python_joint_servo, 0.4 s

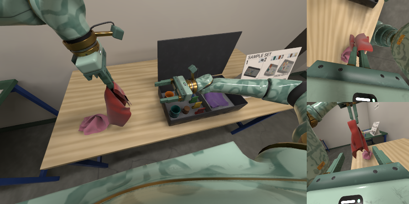R joints 62 64 -85 110 -16 50 -129, 393 -113 270, 2 100 -1, 100 -2 -1, 85. L joints 120 29 -100 110 -95 93 -39, 403 65 354, 0 -13 -99, -100 -1 0, 9. Torso joints 379. Base. Head -14 55. Camera 122 -17 605, 56 -14 -82, -24 -97 0
right.servo_j([1.083, 1.112, -1.485, 1.919, -0.275, 0.865, -2.256])
right.gripper.move(0.085)
left.servo_j([2.091, 0.504, -1.747, 1.912, -1.663, 1.622, -0.689])
left.gripper.move(0.009)
torso.move(0.379)
base.move(0.000, 0.000, 0.000)
head.move(-0.242, 0.961)

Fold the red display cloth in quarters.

left.servo_j([2.094, 0.511, -1.742, 1.908, -1.651, 1.627, -0.735])
left.gripper.move(0.005)
